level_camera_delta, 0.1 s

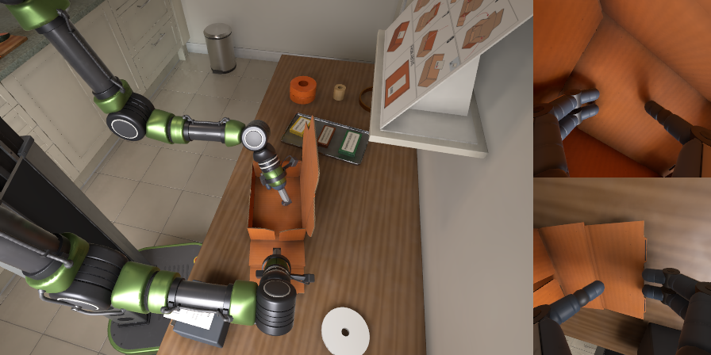R -4 787 253, 1 98 19, -2 19 -98, 46, tips 0 -31 130, 12 32 131, -12 32 131. L 5 800 534, 10 99 7, 49 1 -87, 59, tips 0 39 137, 12 -37 139, -12 -38 138. Base. Camera 812, -3 80 60, 100 4 0

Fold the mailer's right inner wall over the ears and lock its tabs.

R500480514500500500485t500500500i500491498m500492498 L500509500500500500506t500506501i500500500m500501502 B500500500
